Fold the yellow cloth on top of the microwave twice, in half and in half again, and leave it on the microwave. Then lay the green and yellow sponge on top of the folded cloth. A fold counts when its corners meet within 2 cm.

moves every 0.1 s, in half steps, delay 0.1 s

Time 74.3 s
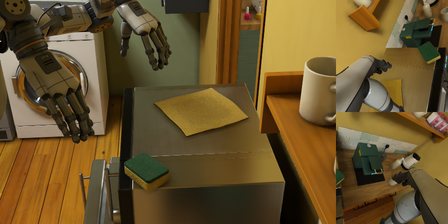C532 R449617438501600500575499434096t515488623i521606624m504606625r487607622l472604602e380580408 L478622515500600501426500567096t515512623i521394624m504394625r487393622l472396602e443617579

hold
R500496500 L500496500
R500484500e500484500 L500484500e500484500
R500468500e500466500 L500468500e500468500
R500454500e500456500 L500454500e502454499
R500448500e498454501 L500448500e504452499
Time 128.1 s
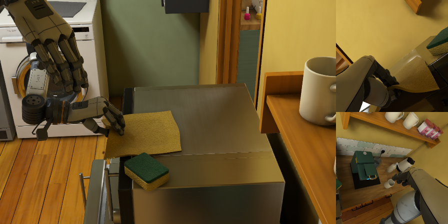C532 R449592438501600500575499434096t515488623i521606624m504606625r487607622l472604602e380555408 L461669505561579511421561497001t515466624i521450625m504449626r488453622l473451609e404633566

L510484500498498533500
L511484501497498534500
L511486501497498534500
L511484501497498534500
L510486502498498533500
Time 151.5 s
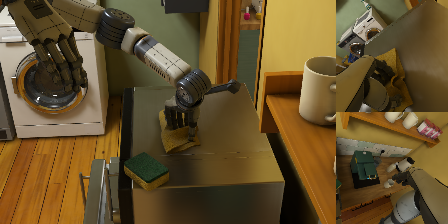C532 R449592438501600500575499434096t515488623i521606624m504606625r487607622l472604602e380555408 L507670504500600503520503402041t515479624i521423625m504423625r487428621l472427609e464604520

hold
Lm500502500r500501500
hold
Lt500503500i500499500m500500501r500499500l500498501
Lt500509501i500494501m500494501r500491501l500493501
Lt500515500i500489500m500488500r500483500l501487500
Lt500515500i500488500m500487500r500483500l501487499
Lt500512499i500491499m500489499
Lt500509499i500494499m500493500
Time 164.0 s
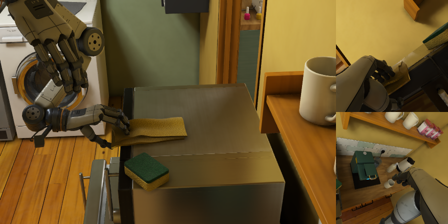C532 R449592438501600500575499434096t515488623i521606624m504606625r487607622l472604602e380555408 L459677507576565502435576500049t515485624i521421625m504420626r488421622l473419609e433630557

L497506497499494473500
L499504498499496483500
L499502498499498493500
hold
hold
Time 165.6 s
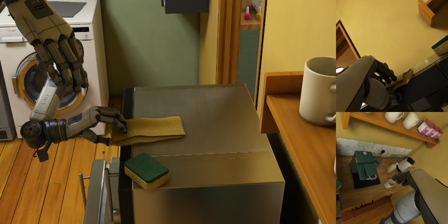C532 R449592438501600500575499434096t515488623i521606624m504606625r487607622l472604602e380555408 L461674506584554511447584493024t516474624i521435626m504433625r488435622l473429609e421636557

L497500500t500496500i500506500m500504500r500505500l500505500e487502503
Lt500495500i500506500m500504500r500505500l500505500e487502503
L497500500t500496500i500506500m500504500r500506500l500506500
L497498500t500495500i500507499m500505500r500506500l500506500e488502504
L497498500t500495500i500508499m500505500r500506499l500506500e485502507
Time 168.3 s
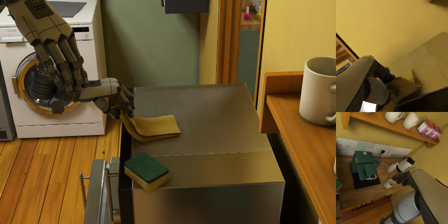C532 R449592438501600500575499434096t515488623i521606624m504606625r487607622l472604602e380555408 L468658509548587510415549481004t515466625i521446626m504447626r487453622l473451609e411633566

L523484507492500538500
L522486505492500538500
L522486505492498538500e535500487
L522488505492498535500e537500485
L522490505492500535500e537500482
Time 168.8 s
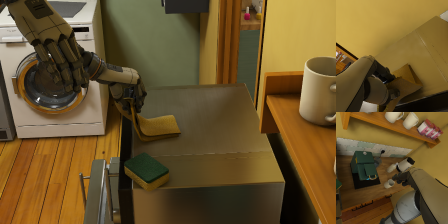C532 R449592438501600500575499434096t515488623i521606624m504606625r487607622l472604602e380555408 L473654510519598505404520478004t515466625i521446626m504448626r487453622l473451609e417632564

L523494507492500538500e541496484
L526496507492498538500e543492483
L528498506491498536500
L526498507491500536500
L523502507491500536500e543486486
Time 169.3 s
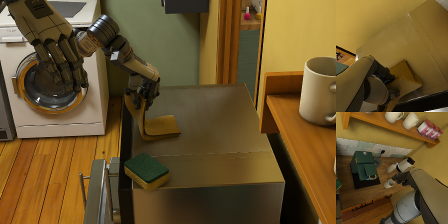C532 R449592438501600500575499434096t515488623i521606624m504606625r487607622l472604602e380555408 L479653511482598496404482478004t515466625i521446626m504448626r487453622l473451609e430631558

L523504507491500536500e546476496
L523506507491500536500e546470499
L522508505492498535500e543468499
L519512505492498535500e539470497
L519512505491500536500e537470495
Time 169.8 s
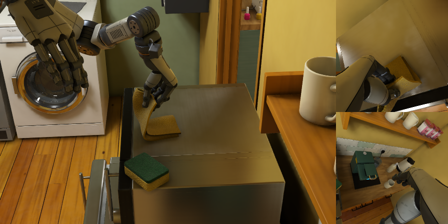C532 R449592438501600500575499434096t515488623i521606624m504606625r487607622l472604602e380555408 L484655513450586489416449479004t515466625i521447626m504448626r487453622l473451609e442624557

L519514505491500536500e538470492
L522518505491500536500e537470488
L521520506491500533500e534472485
L517518505492498528500e530474483
L510510502495498517500
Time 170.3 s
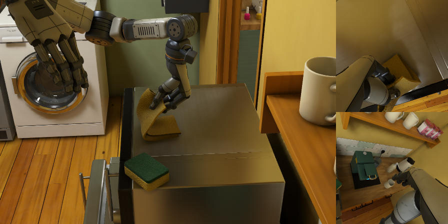C532 R449592438501600500575499434096t515488623i521606624m504606625r487607622l472604602e380555408 L488659514426565483437424485004t515466625i521447626m504448626r487453622l473451609e451616554

hold
hold
hold
hold
L507494502493506498500e502490512
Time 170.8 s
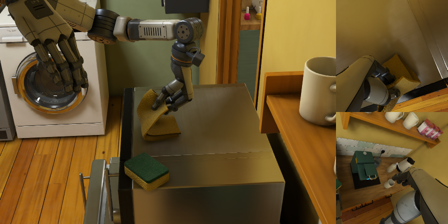C532 R449592438501600500575499434096t515488623i521606624m504606625r487607622l472604602e380555408 L489659514424563482439422485004t515466625i521447626m504448626r487453622l473451609e452615553

L514488504483512495500e505480519
L517488505479514499500e507476515
L515494506478512502500e509480505
L518504506484510505500e512490490
L517514505486508509500e515496477
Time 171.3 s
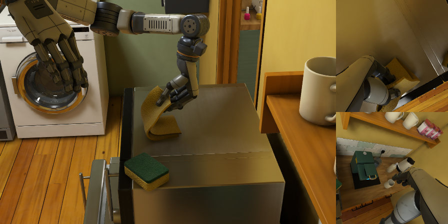C532 R449592438501600500575499434096t515488623i521606624m504606625r487607622l472604602e380555408 L492657515423560480438422503004t515466625i521447626m504448626r487453622l473451609e454611556

L514520501489504509500
L508520501492502506500
L506520501
L504516502
L504510502
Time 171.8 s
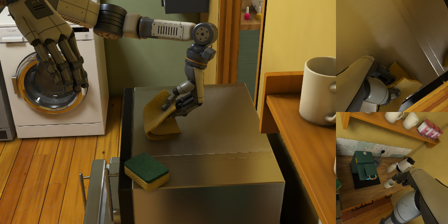C532 R449592438501600500575499434096t515488623i521606624m504606625r487607622l472604602e380555408 L495662515418554479443418511004t516466625i521447626m504448626r487453622l473451609e457611550

hold
L500500500
hold
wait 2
L498502501490496498500
L498502504479492494500
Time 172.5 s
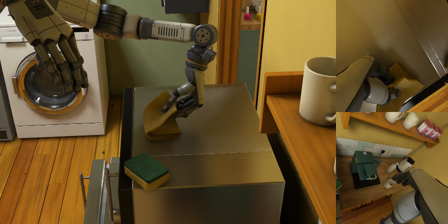C532 R449592438501600500575499434096t515488623i521606624m504606625r487607622l472604602e380555408 L495663515419554479443419511004t516466625i521447626m504448626r487453622l473451609e456611551

L499502506475490492500
L498502504477490491500
L497504503478490492500
L498502504478490492500
L500502503486494496500
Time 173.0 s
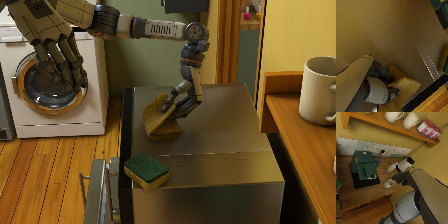C532 R449592438501600500575499434096t515488623i521606624m504606625r487607622l472604602e380555408 L495663516426553460436427522004t516466625i521447626m504448626r487453622l473451609e449615559

hold
hold
hold
hold
L500498500r500499500
L500496500t499493498i500501499m500499499r500495500l499495501
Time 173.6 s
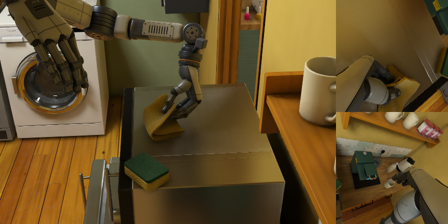C532 R449592438501600500575499434096t515488623i521606624m504606625r487607622l472604602e380555408 L495663516427553456434428524004t516466625i521446626m504448626r487453622l473451609e449615559

L500494500t499500499i500493500m500492500r500490500l500492501
L500492500t499505499i500489500m500489500r499480502l500483500
L501494502t499507499i500490499m500489500r500486500l500486500
L505494503m500494500l500492500
L515496506506496501500i500498500l500496500
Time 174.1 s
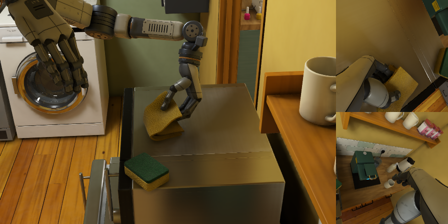C532 R449592438501600500575499434096t515488623i521606624m504606625r487607622l472604602e380555408 L495662516427553456434428524021t515471624i521435625m504435626r487435622l472434610e449614559

L526496510514490501500
L533498512520488502500
L534496513521488501500
L529492510522488498500
L523486509522488492500
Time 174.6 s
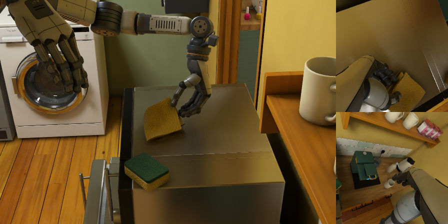C532 R449592438501600500575499434096t515488623i521606624m504606625r487607622l472604602e380555408 L503661519430558458433426507022t515472624i521434626m504435626r487435622l472432609e454611556

L518480506524488488500
L510476502524488485500
L506476501523490487500
L504480502517492489500
L503490500
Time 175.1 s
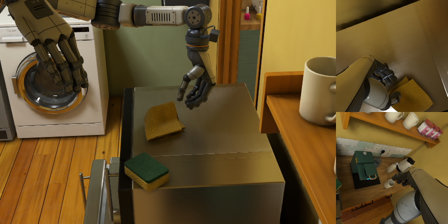C532 R449592438501600500575499434096t515488623i521606624m504606625r487607622l472604602e380555408 L507656520443575466425436484022t515472624i521434626m504435626r487435622l472432609e453608560

hold
L500500500500500500500
hold
hold
L492500484505498496500t500506501i500494500m500494500r500493500l500494500
L485500466509494492500t500518501i500482500m500486500r501486500l500482500
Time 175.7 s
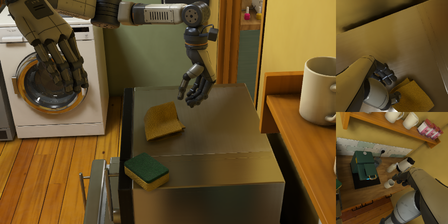C532 R449592438501600500575499434096t515488623i521606624m504606625r487607622l472604602e380555408 L507655520444576466425437482023t515472624i521434626m504434626r487434622l472432609e453608560

L475500448513490487500t500528500i500472500m500473500r501478501l500477498
L472500437516488485500t500524499i500476499r500475499l500481497
L467502431517486483500t500515499m500484499r500484499l501490497
L467502428516486482500r500491499l500495498
L469504430515486483500t500502500i500499500m500496500r500497500l500497499
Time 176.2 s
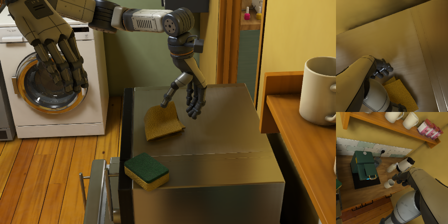C532 R449592438501600500575499434096t515488623i521606624m504606625r487607622l472604602e380555408 L501656507457586472420449468081t515502624i521404625m504406626r488405622l472405607e452611559

L469502430516486485500
L467502428517486483500
L469502427517486483500
L469502430517486483500
L469502430516486482500
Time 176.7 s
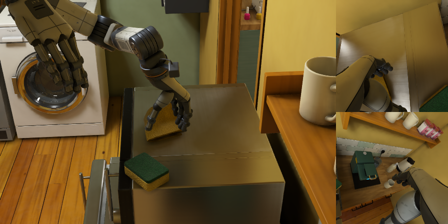C532 R449592438501600500575499434096t515488623i521606624m504606625r487607622l472604602e380555408 L492656486477596483418471450086t515504624i521403625m504402626r488402622l472402606e454619540

L470502432515488483500e512498429
L470502434514488486500e533462439
L474502439513488487500e542440440
L475504441514488486500e536436430
L475504448513490487500e523446430
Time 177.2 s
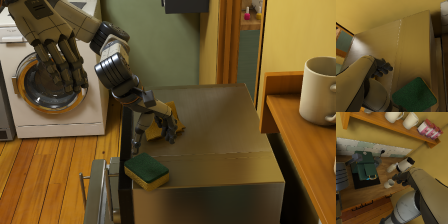C532 R449592438501600500575499434096t515488623i521606624m504606625r487607622l472604602e380555408 L485657470492599493421489439086t515504624i521403625m504402626r488402622l472402606e459613525

L481502461508492491500e510462443
L489500478505496496500e502480467
L496500493502498499500e500492487
hold
hold
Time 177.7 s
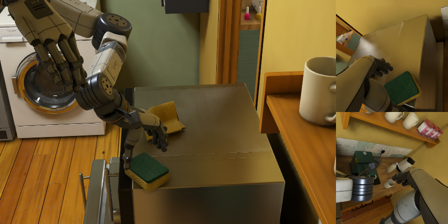C532 R449592438501600500575499434096t515488623i521606624m504606625r487607622l472604602e380555408 L482657462500600500425500434086t515504624i521403625m504402626r488402622l472402606e462605513

L500504500500502500500
L504518502500504500500
L508534504500506500500
L508544504500506500500
L505546503
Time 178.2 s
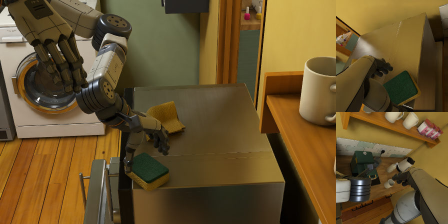C532 R449592438501600500575499434096t515488623i521606624m504606625r487607622l472604602e380555408 L483662462500600500423500436086t515504624i521403625m504402626r488402622l472402606e462607514

L501542502
L500532500
L500518500
L500506500
hold
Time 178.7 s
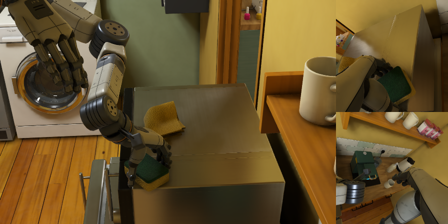C532 R449592438501600500575499434096t515488623i521606624m504606625r487607622l472604602e380555408 L483671462500600500422500437086t515504624i521403625m504402626r488402622l472402606e460610513

hold
Lt500488500i500513500m500511500r500511500l500508503
Lr500512500
Lt500489500i500512500m500511500r500511500l500507503
Lt500489500i500510500m500512500r500512500l500508501
Lt500490500i500505500m500510500r500505500l500508500
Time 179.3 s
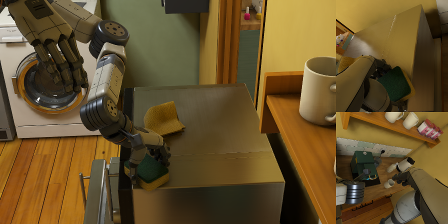C532 R449592438501600500575499434096t515488623i521606624m504606625r487607622l472604602e380555408 L483671462500600500422500437061t515492624i521416625m504415626r488415622l472410609e460610513

Li500505500m500505500r500505500l500504500
Lt500499500i500502500r500506500l500507500
Lt500494500i500505500m500502499r500507500l500507500
Lt500489499i500507499m500504499l500506500
Lt500487499i500507499
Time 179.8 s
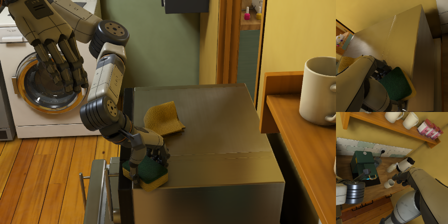C532 R449592438501600500575499434096t515488623i521606624m504606625r487607622l472604602e380555408 L483671462500600500422500437053t516489625i521421626m504421625r488424622l472423609e460610513

Lt500488498i500507499m500504499r500504499l500503500
Lt500488498i500507499m500505499r500505499l500503500
Lr500506500l501504500
Li500506500m500504500
Lt499493500i500505500r500505500l500503500
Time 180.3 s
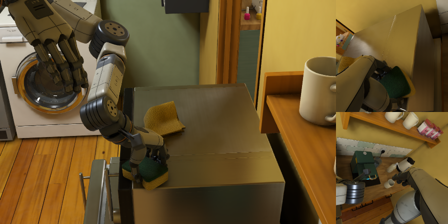C532 R449592438501600500575499434096t515488623i521606624m504606625r487607622l472604602e380555408 L483671462500600500422500437042t517483624i521426625m504425625r487427622l472427609e460610513

Lt499495500i500504500
Lt499496500i500503500m500503500r500504499l500503500
Lt499496500m500502500r500504499
L500488503t499496500i500502500
L499468506t499496500
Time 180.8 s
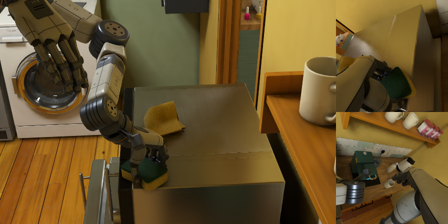C532 R449592438501600500575499434096t515488623i521606624m504606625r487607622l472604602e380555408 L483670462500600500422500437044t517486625i521427626m504427625r487430622l472430609e460609514

L502448512
L504436520500502500500e522464524
L506442539500508500500e527454545
L510462569500514500500t498495500e523458579
L514484590500520500500i500502500
